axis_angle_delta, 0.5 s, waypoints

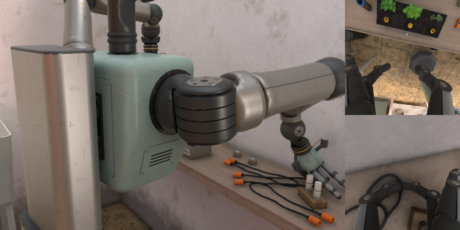R 700 -192 833, 41 -27 -87, -31 -94 15, 0, tips 0 -11 130, 23 100 131, 0 6 133, -23 100 131. L 494 452 1103, 0 0 -100, 0 -100 0, 54, tips 0 37 145, 23 -101 130, 0 -34 146, -23 -101 130. Base. Camera -374 -638 1349, 65 72 -25, 74 -67 1

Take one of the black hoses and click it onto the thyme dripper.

right position: -1.2 1.6 6.8; rotation: 0.98 -0.19 0.09 0.4; thumb: 0.0 0.7 -0.5; index: 0.0 -0.8 0.7; middle: 0.0 -1.2 -0.9; ring: 0.0 -0.8 0.7
left position: -0.1 0.0 0.0; rotation: 0.32 -0.94 0.11 0.1; gripper: 5.4; thumb: 0.0 0.0 0.0; index: 0.0 -0.2 -0.2; middle: 0.0 0.0 0.0; ring: 0.0 -0.2 -0.2
base: 0.0 0.0 0.0
